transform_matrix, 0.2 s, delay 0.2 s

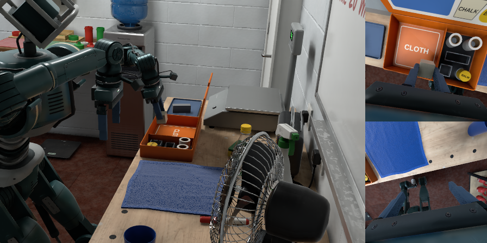R 351 -224 1122, 0 0 -100, 0 -100 0, 110. L 408 247 989, 27 13 -95, -1 -99 -13, 35. Base. Camera 685 -1337 1612, -11 92 -38, 99 14 4
right matrix: 1.000 0.000 0.001 0.351 0.000 -1.000 -0.001 -0.224 0.001 0.001 -1.000 1.122; gripper: 0.110
left matrix: 0.963 -0.008 0.268 0.408 -0.044 -0.991 0.128 0.247 0.265 -0.135 -0.955 0.989; gripper: 0.035
base: 0.000 0.000 0.000

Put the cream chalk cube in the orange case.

right matrix: 1.000 0.000 0.000 0.351 0.000 -1.000 0.000 -0.224 0.000 0.000 -1.000 1.122
left matrix: 0.956 -0.004 0.292 0.397 -0.049 -0.988 0.146 0.182 0.288 -0.154 -0.945 0.982; gripper: 0.030
